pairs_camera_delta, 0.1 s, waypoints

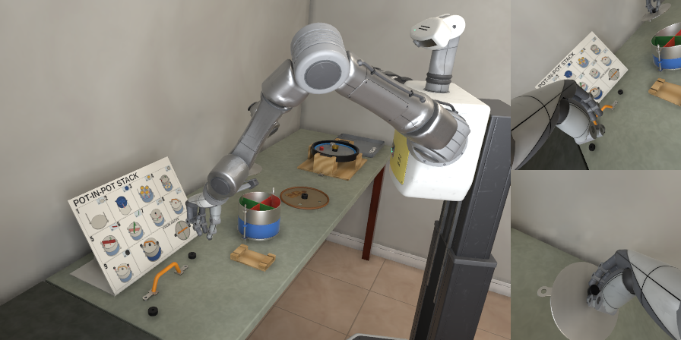R -47 -23 1862, -4 92 39, -72 -30 62, 15, tips 16 34 134, 25 65 135, 6 65 135, -12 47 60. L -132 166 1147, -4 92 39, 67 31 -67, 16, tips 16 -34 134, 25 -66 135, 7 -67 135, -11 -43 71. Base. Camera 822, 4 -92 -39

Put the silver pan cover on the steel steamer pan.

R: position x=+19 y=+9 z=-103 rotation rx=-0.3 ry=+5.7 rz=+1.9 grip=-15 thumb thumb_x=+2 thumb_y=+19 thumb_z=-6 index index_x=-2 index_y=-9 index_z=-3 middle middle_x=+0 middle_y=-8 middle_z=-4 ring ring_x=+0 ring_y=-1 ring_z=+0 | L: position x=+0 y=+0 z=+0 rotation rx=-0.3 ry=+0.3 rz=+0.0 grip=+1 thumb thumb_x=+0 thumb_y=+0 thumb_z=+0 index index_x=+1 index_y=+0 index_z=+0 ring ring_x=+0 ring_y=+0 ring_z=+0 | base forward=+1 left=+0 turn_left=+0.0
